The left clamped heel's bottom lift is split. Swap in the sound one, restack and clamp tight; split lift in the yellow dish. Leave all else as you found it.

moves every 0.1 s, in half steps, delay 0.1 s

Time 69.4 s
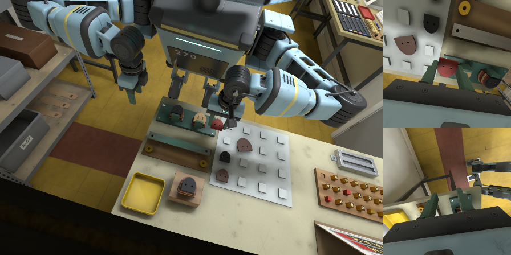C558 R470640365500600500522500598046e398588394 L546644343500600500403500522045e621593336

L570502432e566504536
L570510430e556506535
L570520432500500500500e548510533
L567538438
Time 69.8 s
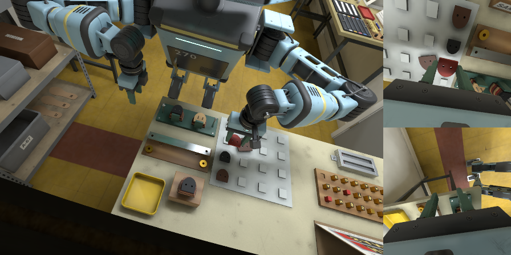C558 R470640365500600500522500598046e398588394 L562645327500600500403500522045e636595344

L557554445
L540562462
L523556479
L512542491
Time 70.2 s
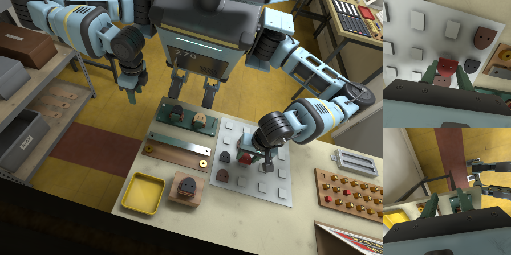C558 R470640365500600500522500598046e398588394 L573657317500600500403500522045e643600349

L504526498
L500512500
hold
hold
L498502500502500500514
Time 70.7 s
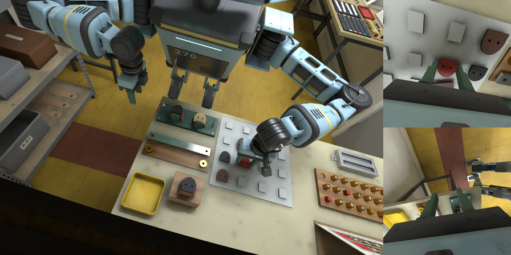C558 R470640365500600500522500598046e398588394 L574661316500600500402500522045e643602350

hold
hold
hold
L500494502
